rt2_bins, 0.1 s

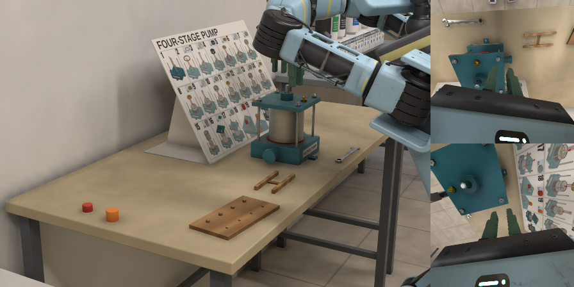R 572 -164 249, 0 -1 -100, 100 -4 0, 20. L 454 -19 247, 0 0 -100, 28 96 0, 20. Base. Camera -266 1669 638, 48 -82 -30, -86 -50 0

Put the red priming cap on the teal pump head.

0 127 110 130 129 128 151 209 134 142 130 128 128 162 209 128 128 128
